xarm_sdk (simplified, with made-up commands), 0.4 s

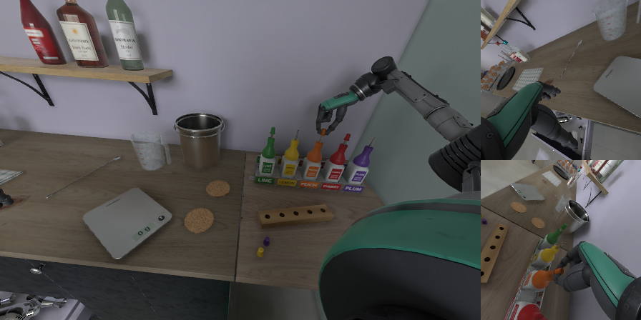R 393 -625 244, 0 2 -100, 76 65 1, 2, tips 15 36 124, 16 60 125, 7 45 63, -10 42 56, -22 42 51. L 572 207 153, 0 0 -100, -100 0 0, 96, tips 15 12 123, 21 -106 124, 4 -106 125, -13 -107 122, -28 -104 102. Base. Head -36 29. Camera 122 -53 473, 66 -51 -56, -58 -81 6
right.set_servo_cartesian([392.8, -624.8, 243.7, 179.2, -0.5, 130.2])
right.set_gripper_position(18)
right.move_thumb(14.9, 35.6, 124.3)
right.move_index(15.6, 59.8, 125.2)
right.move_middle(6.7, 45.4, 62.7)
right.move_ring(-9.9, 42.3, 56.1)
right.move_little(-21.8, 41.7, 50.6)
left.set_servo_cartesian([571.6, 207.1, 153.4, 179.9, 0.0, -90.0])
left.set_gripper_position(850)
left.move_thumb(15.1, 12.0, 123.1)
left.move_index(21.1, -105.7, 124.2)
left.move_middle(4.0, -106.2, 125.3)
left.move_ring(-12.6, -106.9, 121.5)
left.move_little(-28.1, -104.4, 102.2)
base.move(0.0, 0.0, 0.0)
head.move(-35.7, 28.9)

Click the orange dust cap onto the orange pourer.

right.set_servo_cartesian([391.9, -625.6, 233.9, 179.4, -1.0, 130.2])
right.set_gripper_position(0)
right.move_thumb(19.0, 64.7, 111.2)
right.move_index(21.6, 31.2, 111.7)
right.move_middle(6.7, 44.4, 63.7)
right.move_ring(-9.9, 43.3, 56.4)
right.move_little(-21.8, 41.7, 51.6)
left.set_servo_cartesian([571.5, 207.4, 153.4, 179.9, 0.0, -90.0])
base.move(0.0, -0.1, 0.0)
